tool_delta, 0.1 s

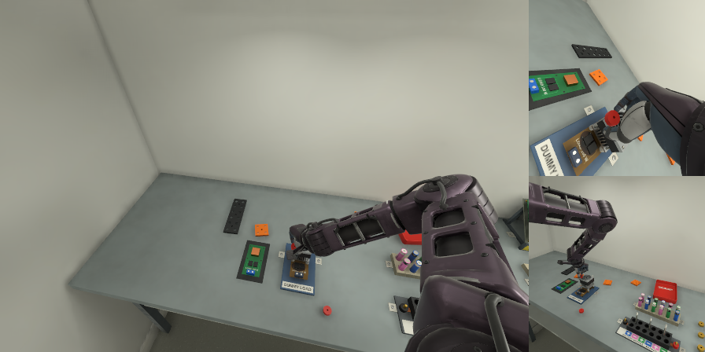R 98 648 393, -1 100 0, -28 0 96, 18, tips 13 18 104, 12 61 105, 6 36 61, -9 34 54, -18 33 47. Base. Camera 758, 0 66 75, 100 0 0

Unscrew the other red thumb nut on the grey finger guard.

R499499500500499556501t500500500i500499499m500500501r500500500l500500501 B500500500
